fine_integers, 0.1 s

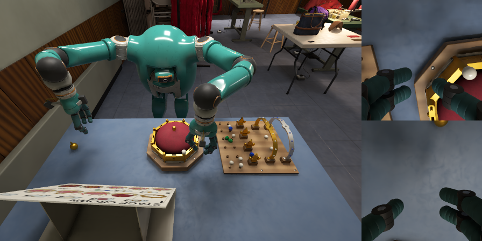R 577 -236 970, -1 -1 -100, -94 -34 1, 40, tips 0 -29 146, 12 28 147, -12 28 147. L 626 218 927, -1 0 -100, -11 -99 0, 22, tips 0 20 146, 12 -19 146, -12 -19 147. Base. Camera 993 180 1421, -72 -7 -70, -8 100 -2
57657,-23587,96993,25646,-17978,-8,3979,0,-2915,14569,1151,2774,14679,-1152,2775,14679,62630,21756,92667,-31363,1760,136,2227,0,2015,14553,1152,-1899,14644,-1151,-1945,14684,0,0,0

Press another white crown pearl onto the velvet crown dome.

57652,-23580,97002,25643,-17975,-1,4017,0,-2911,14575,1151,2811,14686,-1152,2812,14687,62719,27686,91249,-31352,1751,154,2241,0,1934,14550,1152,-1828,14636,-1152,-1935,14678,14,14,-2
